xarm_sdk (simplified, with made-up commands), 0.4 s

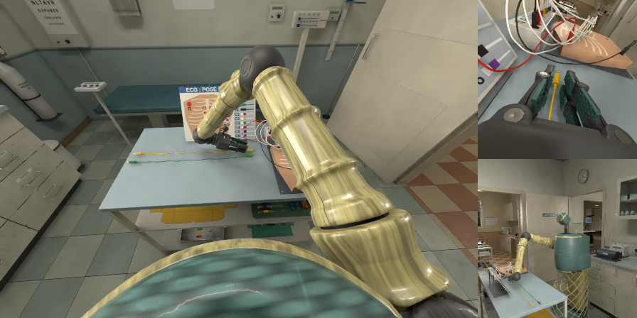R 768 -123 857, -9 -92 -37, -100 9 0, 21. Base. Head -8 47. Camera 129 -11 1452, 68 -9 -73, -14 -99 0
arm.set_servo_cartesian([767.8, -123.2, 856.9, 179.8, -68.0, -95.1])
arm.set_gripper_position(158)
base.move(0.0, 0.0, 0.0)
head.move(-7.9, 47.0)

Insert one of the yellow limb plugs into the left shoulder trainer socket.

arm.set_servo_cartesian([765.4, -147.2, 851.9, 179.9, -68.0, -95.1])
